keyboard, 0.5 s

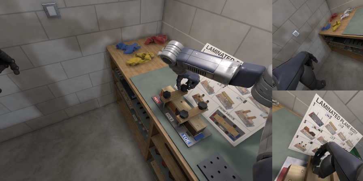R 240 451 460, 0 100 0, 98 0 19, 32, tips 14 22 124, 22 70 126, 3 69 125, -10 43 56, -22 42 51. L -382 252 288, 0 100 0, 0 0 -100, 44, tips 15 -6 124, 15 -87 125, 6 -44 74, -10 -40 66, -21 -39 59. Base. Head 0 46. Camera 594, 0 72 69, 100 0 0

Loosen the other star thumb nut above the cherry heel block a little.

R> z17 thumb 1 -6 1 index 1 9 -1 middle 3 8 -1 ring 0 -3 8 little -1 -1 6
